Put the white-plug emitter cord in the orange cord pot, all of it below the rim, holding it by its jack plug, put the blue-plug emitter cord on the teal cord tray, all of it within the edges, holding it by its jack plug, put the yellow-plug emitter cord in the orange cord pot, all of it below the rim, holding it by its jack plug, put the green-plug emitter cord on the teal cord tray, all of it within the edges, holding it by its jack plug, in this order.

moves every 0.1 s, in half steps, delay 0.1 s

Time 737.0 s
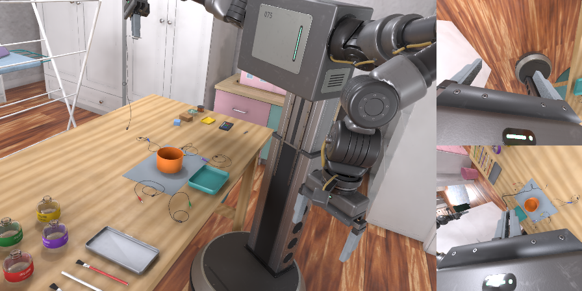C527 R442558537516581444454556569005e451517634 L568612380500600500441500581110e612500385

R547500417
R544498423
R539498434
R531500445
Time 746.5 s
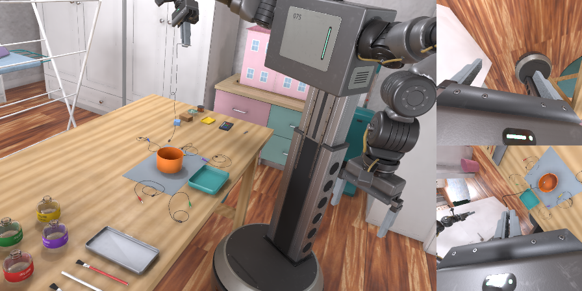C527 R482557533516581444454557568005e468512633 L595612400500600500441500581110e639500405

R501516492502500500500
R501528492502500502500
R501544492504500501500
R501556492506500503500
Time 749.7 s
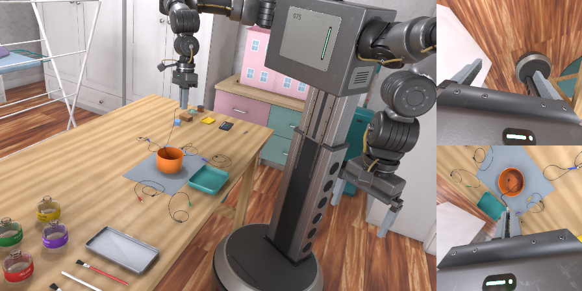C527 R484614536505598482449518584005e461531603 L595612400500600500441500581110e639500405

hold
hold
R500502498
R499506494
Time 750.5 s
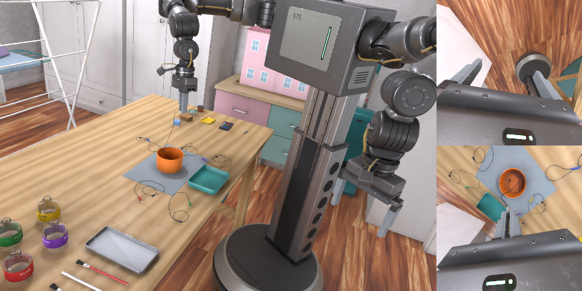C527 R485618533504599484449516585005e461533599 L595612400500600500441500581110e639500405

R503562475510504503500e507526436
R496566484513504504500e508532444
R489564495513506504500
R488556504510504503500
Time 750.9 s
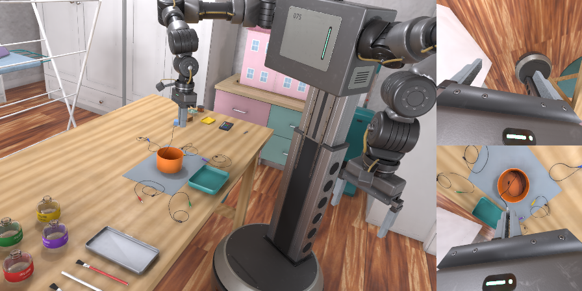C527 R485630529503600492452508587005e462538588 L595613400500600500441500581110e639500405

R489544508506504503500
R493532507504502501500
R497516505
hold
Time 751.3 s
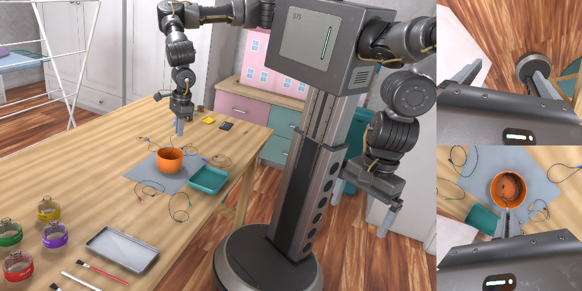C527 R483638530501600497454504588005e463544584 L595612400500600500441500581110e639500405

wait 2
R500500500
R498504500500502500500
R498512498502506502500
R495520497504510501500
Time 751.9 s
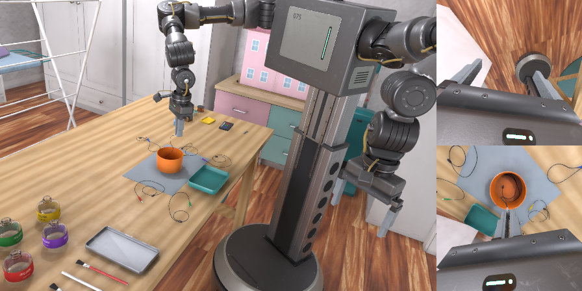C527 R483639530501600497454504589005e463544584 L595612400500600500441500581110e639500405

R495530493504514501500
R495540491504518501500
R496550488502522502500
R498556488502526502500
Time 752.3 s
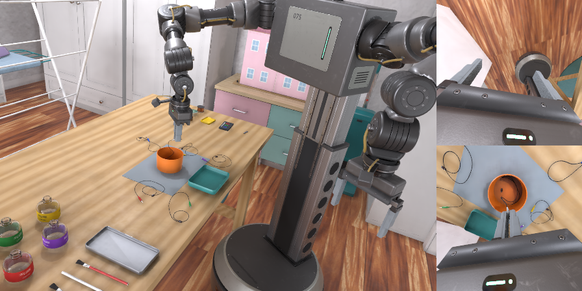C527 R482644529500600499462501592005e464548581 L595613400500600500441500581110e639500405

R497558490500526500500
R497556494500526500500
R496554499500524500500
R498548498500522502500
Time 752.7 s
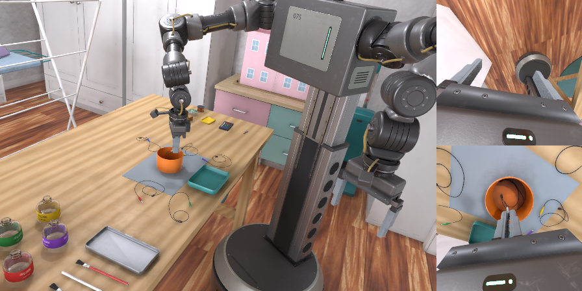C527 R481656527500600500479500598005e467556578 L595612400500600500441500581110e639500405

R498542498498520502500
R500538498498518500500
R500530498498514500500
R500524498500512500500
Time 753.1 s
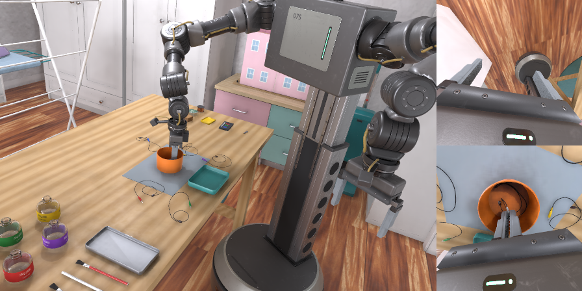C527 R481665526500600500493500600005e470563577 L595612400500600500441500581110e639500405

R500516500500508500500
R500512500500506500500
hold
R500502500
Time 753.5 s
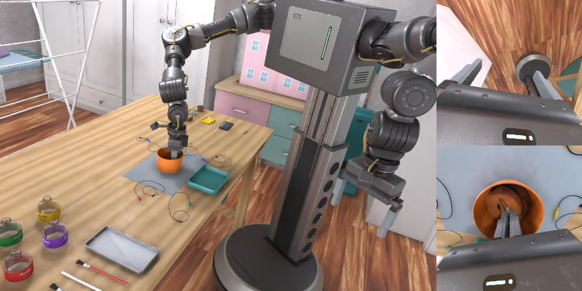C527 R481668526500600500499500600005e471566577 L595612400500600500441500581110e639500405

R500500500
hold
hold
R500500500500500500517
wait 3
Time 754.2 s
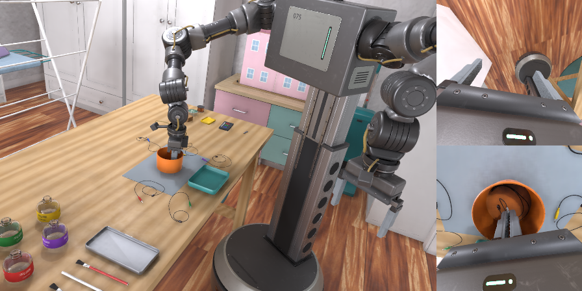C527 R481669526500600500499500600006e471566576 L595612400500600500441500581110e639500405

hold
hold
R500496500
R500488500
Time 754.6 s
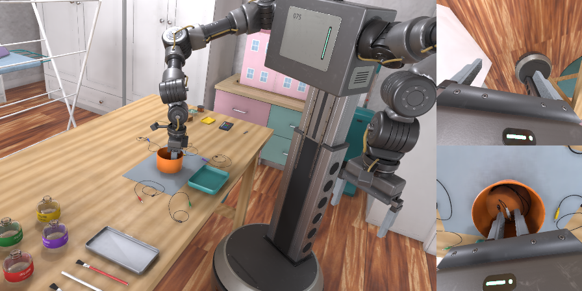C527 R481669526500600500499500600022e471566576 L595612400500600500441500581110e639500405

R500468500
R500442500e482460504
R498428500
R498426502
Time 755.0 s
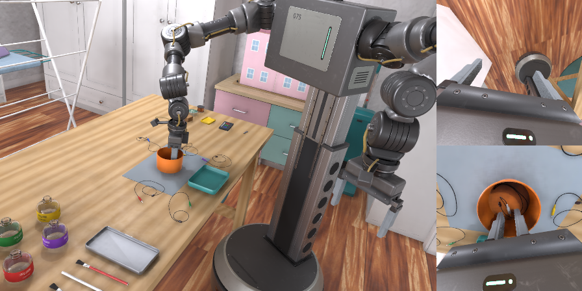C527 R481663526500600500499500600022e469562577 L595613400500600500441500581110e639500405

R496442503500492500500
R489464508500480500500
R478486515502458498500
R463496523502434498500
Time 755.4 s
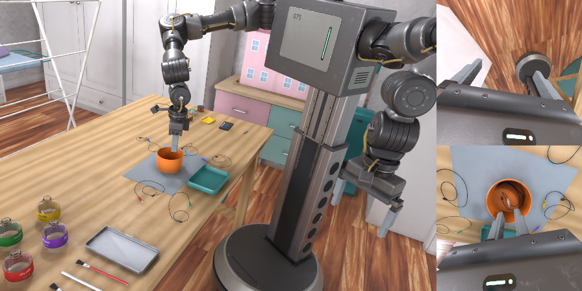C527 R480651527499600500494500600022e466555579 L595612400500600500441500581110e640500405

R452500531502410500500
R442500536500398500500e488466528
R441500538500390500500e488462528
R439500539500388500500
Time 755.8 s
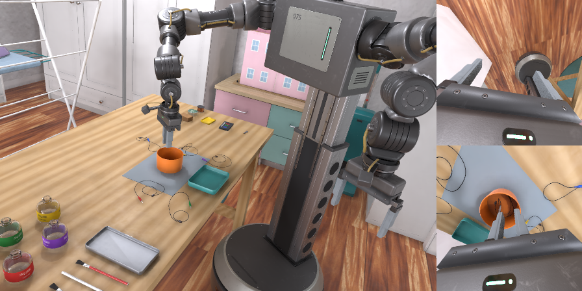C527 R471651532500600500442500582022e464550583 L595612400500600500441500581110e639500405

R441500538500388500500
R440498536500388500500
R441500538500390500500
R442500536500394500500e495488521
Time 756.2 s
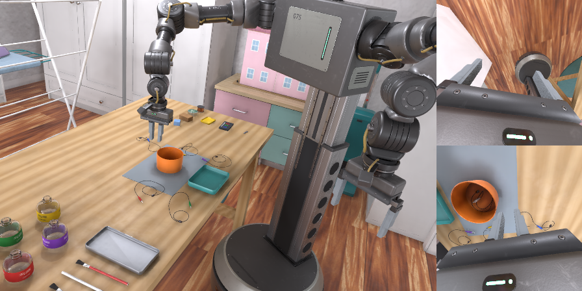C527 R459651540500600500402500519022e462544588 L595612400500600500441500581110e639500405

R450498533500406500500
R459500526500422500500
R472498516500446500500
R483500510500468500500
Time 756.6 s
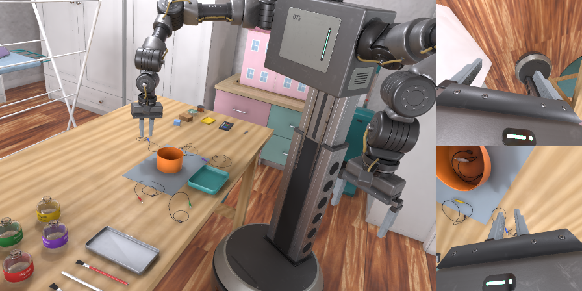C527 R449651546500600500410500456022e462541591 L595612400500600500441500581110e640500405

R495500505500486500500
hold
R500500500
hold
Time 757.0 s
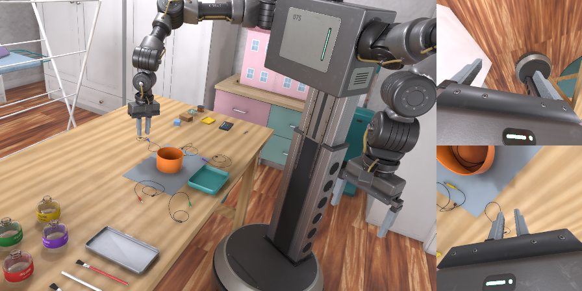C527 R447651548500600500418500443022e462540591 L595612400500600500441500581110e640500405

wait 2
B500500497
B500500492
B500500488
B500500487
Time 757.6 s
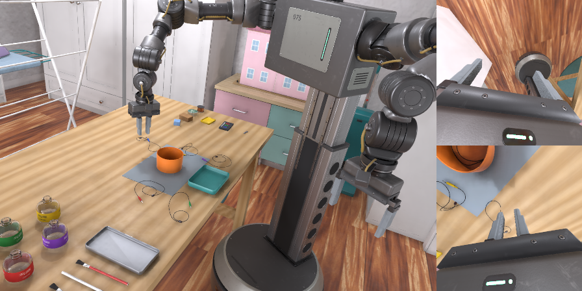C527 R447651550500600500417500445022e462540593 L593613400500600500442500582110e638500405

B500500489
hold
hold
hold
